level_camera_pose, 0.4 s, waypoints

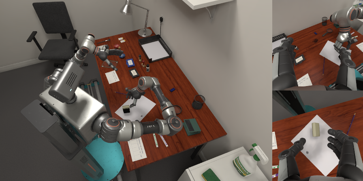R -99 1071 727, -49 87 -6, -13 0 99, 63, tips 0 -44 145, 23 37 147, 0 37 147, -23 37 147. L -176 835 926, 85 52 -8, -18 15 -97, 126, tips 0 76 145, 23 -74 147, 0 -74 147, -23 -74 147. Base. Camera 1203, -4 79 61, 100 5 0
R475768432451587494487500599063t500500500i500500500m500500500r500500500 L456709481585552492482515403126t500500500i500500500m500500500r500500500 B500500500

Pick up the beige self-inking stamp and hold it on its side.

R471774431451587494487500599049t500508499i500497500m500497500r500497500
